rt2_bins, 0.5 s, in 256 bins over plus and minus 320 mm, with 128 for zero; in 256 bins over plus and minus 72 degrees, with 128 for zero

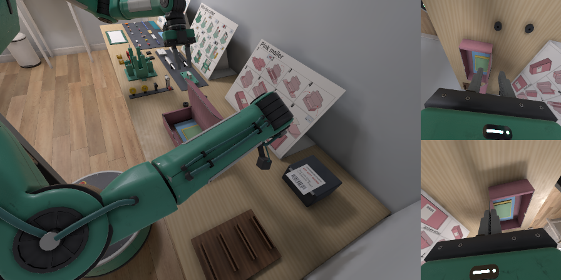R 631 -280 134, -8 46 -89, -99 -13 3, 2. L 578 87 205, 4 -47 -88, 99 13 -2, 34. Base. Camera 421 -621 569, 26 63 -74, 94 -32 5

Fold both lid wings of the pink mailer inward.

0 128 128 128 128 128 128 255 130 116 105 129 128 129 176 128 128 128
